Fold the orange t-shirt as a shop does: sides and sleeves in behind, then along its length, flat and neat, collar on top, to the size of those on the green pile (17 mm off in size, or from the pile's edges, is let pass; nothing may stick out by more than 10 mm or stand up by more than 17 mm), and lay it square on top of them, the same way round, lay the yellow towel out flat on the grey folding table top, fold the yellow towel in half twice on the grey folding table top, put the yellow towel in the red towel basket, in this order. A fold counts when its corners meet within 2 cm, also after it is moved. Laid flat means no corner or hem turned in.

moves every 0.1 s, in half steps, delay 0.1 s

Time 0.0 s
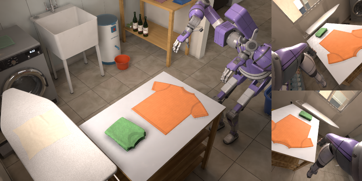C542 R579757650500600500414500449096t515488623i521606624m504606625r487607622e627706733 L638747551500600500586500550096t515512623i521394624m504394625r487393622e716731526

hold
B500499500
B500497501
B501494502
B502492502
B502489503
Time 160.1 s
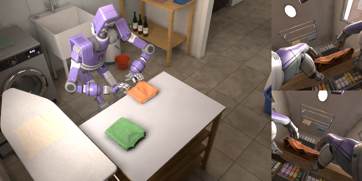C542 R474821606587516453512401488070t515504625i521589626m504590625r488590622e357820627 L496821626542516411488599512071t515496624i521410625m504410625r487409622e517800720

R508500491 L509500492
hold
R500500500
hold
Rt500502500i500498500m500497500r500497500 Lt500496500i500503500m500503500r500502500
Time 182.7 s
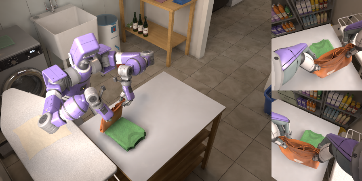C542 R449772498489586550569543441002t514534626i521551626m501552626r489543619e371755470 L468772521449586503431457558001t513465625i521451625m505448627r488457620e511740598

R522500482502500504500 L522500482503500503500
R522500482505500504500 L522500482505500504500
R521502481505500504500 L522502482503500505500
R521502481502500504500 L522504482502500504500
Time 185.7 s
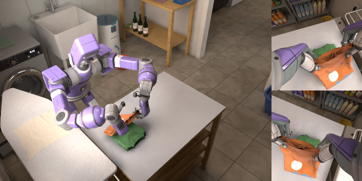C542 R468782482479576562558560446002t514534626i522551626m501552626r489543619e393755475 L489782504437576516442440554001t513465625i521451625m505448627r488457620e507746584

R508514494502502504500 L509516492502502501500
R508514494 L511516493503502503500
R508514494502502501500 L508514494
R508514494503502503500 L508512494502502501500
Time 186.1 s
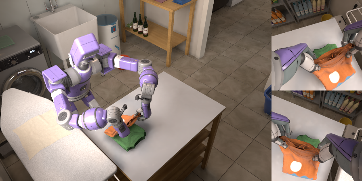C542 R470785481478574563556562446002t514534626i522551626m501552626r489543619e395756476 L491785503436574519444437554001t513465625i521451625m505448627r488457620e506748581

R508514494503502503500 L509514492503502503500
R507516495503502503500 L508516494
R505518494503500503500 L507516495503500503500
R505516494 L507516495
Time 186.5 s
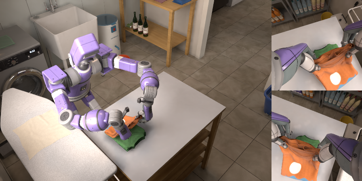C542 R471788480478573565554565447002t514534626i522551626m501552626r489543619e397757477 L492788501435573521445436553001t513465625i521451625m505448627r488457620e505749579

R507516495502500504500 L505518494503500503500
R504518495 L505518494
R504518495503500503500 L507516495502500504500
R505518494503500503500 L504516495
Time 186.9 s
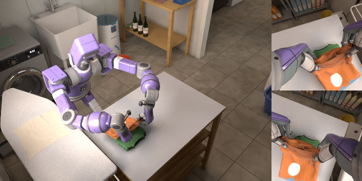C542 R472792479476571566553567448002t514534626i522551626m501552626r489543619e400758478 L493792500433571522446433552001t513465625i521451625m505448627r488457620e504751577

R507516495503500503500 L505518494503500503500
R507516495 L507518495
R507518495503500503500 L507516495503500503500
R504516495 L504516495
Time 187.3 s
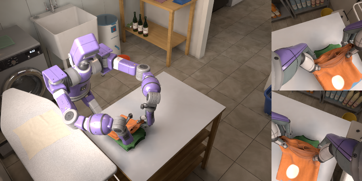C542 R474795477475569568552569449002t514534626i522551626m501552626r489543619e402759480 L495795499432569524448431551001t513465625i521451625m505448627r488457620e502753574

R503514497500500503500 L503516497502500501500
R503514497500500503500 L503516497502500501500
R503516497503500503500 L503516497503500503500
R501516496 L503516497
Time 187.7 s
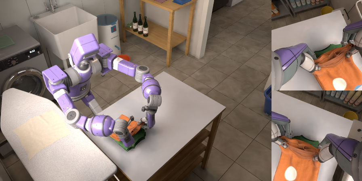C542 R474799477473568569551570450002t514534626i522551626m501552626r489543619e405759481 L495799498431568525449430550001t513465625i521451625m505448627r488457620e501755572

R503514497502500501500 L503514497502498501500
R501510498 L501508498
hold
hold
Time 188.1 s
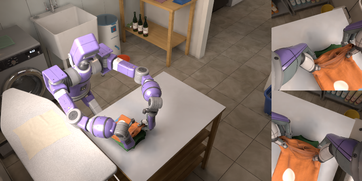C542 R475802476473566570550572451002t514534626i522551626m501552626r489543619e406760482 L496801498430567525450428549001t513465625i521451625m505448627r488457620e500756571

hold
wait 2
R501504498 L501504498
R501508498502500501500 L501508498
R503510500 L501512498
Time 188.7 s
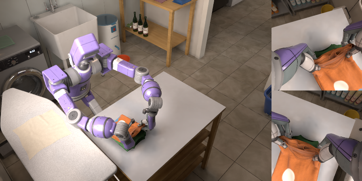C542 R475802476473567570550571451002t514534626i522551626m501552626r489543619e406760482 L496802497430567525450429549001t513465625i521451625m505448627r488457620e500756571

R504510498500498500500 L503510500
L500506500
R500502500
hold
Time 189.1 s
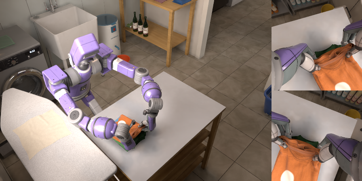C542 R475804476472566570550572452002t514534626i522551626m501552626r489543619e408761483 L496804497430567525450429549001t513465625i521451625m505448627r488457620e500757570

hold
R500500500498500499500r500501500e494494498 Lt507461481i497521489m500513493r500501500
R501500498t504530487i498486493m503494496r499507502 L503498500498500499500t505472488i498511494m499506495r499494501
R503498497497500497500t502508496i499504499m503507499r498517503 L501498498497500497500t503494497i500493500m497492499r499486502
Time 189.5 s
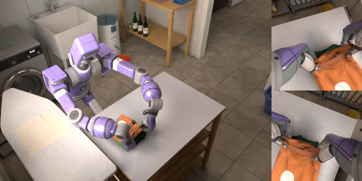C542 R475804476472567569551571452003t514534626i522551626m501552626r489544619e407760483 L496804497430567525450429549001t513465625i521451625m508448627r488456620e500757570

Rt501492499i499516501m502514500r499520502 L501500498497498497500t502510499i501482500m498485500r499477502
R500498497497500497500t501488499i499518499m501513499r500520501 L504498498497498497500t503514500i502481500m499487499r500483501
R500498497t500486500i499516499m501515500r500512500 L504498498497500497500t501515500i501485499m500485499r501491499
R503500497497502497500t500494500i500506499m501513500 Lt500506501i500495500m499487500r501494499
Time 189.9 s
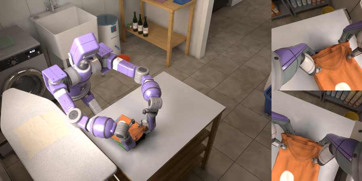C542 R476803475473569568552569450024t515526624i521568626m504564624r488566621e406760482 L497803497431569523448431550025t515474624i521432625m504436625r487434622e500756572

Rt500499500m500511500r500505500 L501500498498500499500t500501500
R501502498500500497500i500498500m500509501 L504500498497500497500m500494501
R503502497498500496500r500501500 L504500498497500497500t500499500i500501500m500496501
R508502494495500493500i500499500r500499500 L507500495495500493500m500498501
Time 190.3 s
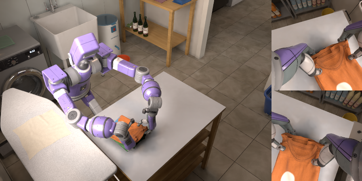C542 R476803475475570567553567449033t515523624i521571625m505572624r488572621e405760482 L497803497432570522447433551034t515477624i521429625m504426624r488430621e501756572

R510502490492500491500m499504502 L510500490492500491500
R510500490490500490500 L513500490490500490500m500501501
R510500490492500491500m499500501 L512498492490500490500m500504500
R510500490492500491500t500504500i500498500m500501500r500497500 L510498490489500491500m500505500
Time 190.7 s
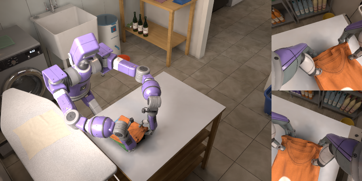C542 R478803473480576562557560445034t515523624i521570625m504575625r488571621e403761481 L500803495437576518442440555034t515477624i521430625m504426625r488430621e502756574

R512502489490500490500t500509498i500496499m500499499 L512500489489500491500m500503500
R512502489490500490500t500506499r500497500 L510502490490500490500e506492508
R510500490490500490500i500498500m500498500r500498500 L512500492490500490500
R510498490490500490500t500499500 L512498492492500491500
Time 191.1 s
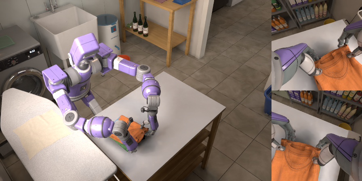C542 R481803470486581557562552441025t515530623i521566624m504573625r488567621e401761480 L502803492443582512438448559032t515477624i521430625m504430625r488430621e503755576

R513498490492500491500r500499500 L513498490492500491500
R513498490492500491500m500499500r500499500 L513498490491500492500
R512498489491500492500r500499500 L513498490491500492500
R512498489489500491500t500500501 L513498490492500491500
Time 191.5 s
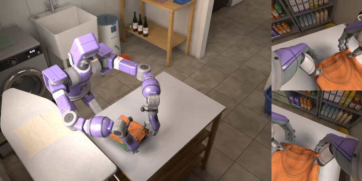C542 R484803468492586551565543438025t515529623i521566625m504572625r488566621e400762479 L505803490449586506435457563032t515477624i521430625m504430625r488430621e504755577

R512498489490500490500t500495501i500504500m500498500r500505500 L513498490490500490500
R512500489492500491500r500505500 L513498490490500490500
R512496489492500491500 L512498492492498491500
R505486494494500492500 L507488495492498494500
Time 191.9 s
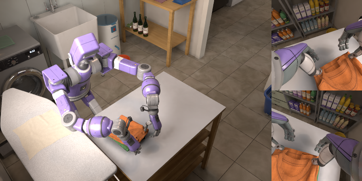C542 R487803465497589545568534435030t515525624i521570625m504570625r488570621e399762479 L509803488455590501432466565032t515477624i521430625m504430625r488430621e504755579

R500474497495500493500 L503474500494500495500
R498468499494500495500 L503468503495500493500
R497468497494500495500 L502468504495500493500
R496468499495500493500e485484490 L500468503495500496500
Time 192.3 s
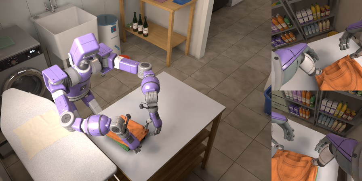C542 R487797464502591540569528434030t515524624i521570625m504570625r488571621e397761478 L510797487460592496430472566032t515477624i521430625m504430625r488430621e506754581

R493470502497500495500 L499470504495502496500
R477472507493494496500 L492472519496508492500
R459476515490488500500 L482476537499514489500
R449476521489484501500 L477476543502516488500
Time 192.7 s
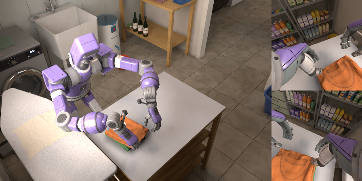C542 R483791465504593536572522434030t515524624i521570625m504570625r488571621e392759475 L509791491465593495432478570032t515477624i521430625m504430625r488430621e507751584

R449476521489484501500 L477476543502516488500e512480539
R451478519489484501500 L479476542502518488500
R451478519489484501500 L479478542502518488500
R449478521489482501500 L476478542502516488500
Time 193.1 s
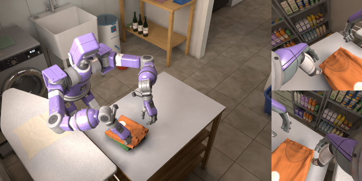C542 R472786469500596527580516442030t515524624i521570625m504570625r488571621e381758472 L504786500473596500440483578032t515477624i521430625m504430625r488430621e510747593

R448476519489482501500 L477476543502516488500
R451476519489484501500 L479476542502518488500
R451476519489484501500 L477478543502518488500
R449476521489484501500e454484496 L477478543502516488500
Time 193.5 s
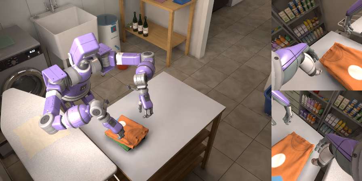C542 R461781473497598517586512451030t515524624i521570625m504570625r488571621e371756470 L499781510483598503449488585032t515477624i521430625m504430625r488430621e512745601

R449478521489484501500 L477476543502516488500
R448478519489484501500 L477476543502516488500e502482533
R452478518490486502500 L480478540503516490500e502482530
R471486510493492502500 L487488525502510494500e500490516
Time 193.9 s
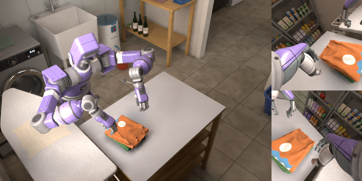C542 R450776477495600508592508461030t515524624i521570625m504570625r488571621e361754470 L495776520492600505458492591032t515477624i521430625m504430625r488430621e512742609

R492496504499496502500
hold
hold
hold
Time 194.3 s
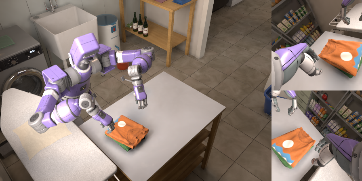C542 R447775478494600506593508463030t515524624i521570625m504570625r488571621e359753470 L494775522494600506461492592032t515477624i521430625m504430625r488430621e512741611

hold
R512516507498492499500 L490516490498504499500
R524532512498486496500 L481532482497506497500
R527540514498482496500 L478540479497508497500
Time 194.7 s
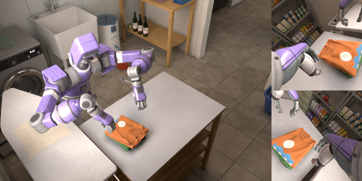C542 R449777479494600505594507467030t515524624i521570625m504570625r488571621e359753470 L493777520495600505462493592032t515477624i521430625m504430625r488430621e512742610

R527540514498482496500 L478540479497508497500
R527538514497482495500 L480538481497506497500
R529540516497482495500 L478538479495508496500
R529540516497482497500 L478538479495508496500
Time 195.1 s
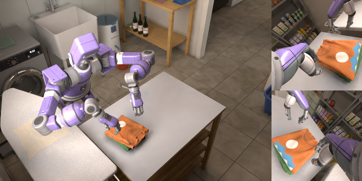C542 R455786482497600503598503480030t515524624i521570625m504570625r488571621e362758470 L488786516497600503467496594032t515477624i521430625m504430625r488430621e513746606

R529538516497482497500 L480540481497506497500
R527538514497482495500 L480538481497506497500e498514483
R524538515498482496500 L481538482497508497500e497514482
R515530510 L487530487e497514487
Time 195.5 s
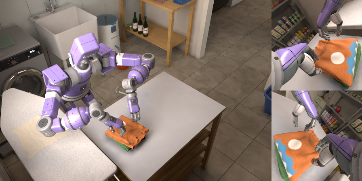C542 R461795485499600500600501494030t515524624i521570625m504570625r488571621e366763471 L483794511500600501473499596032t515477624i521430625m504430625r488430621e512750602

R507522504498496499500 L495522493e499512494
R504518501 L500518497e500510500
R504518501 L500518497e500510500
R503516500 L500516497e500510500
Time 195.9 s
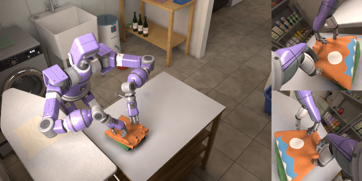C542 R463799486500600499600500497030t515524624i521570625m504570625r488571621e367766471 L482799510500600500474500597032t515477624i521430625m504430625r488430621e512753600

R503520500 L498520496e500510497
R503516500 L498518496e500508497
R504516501 L500516497e500508500
R506510499 L503510497e500504500
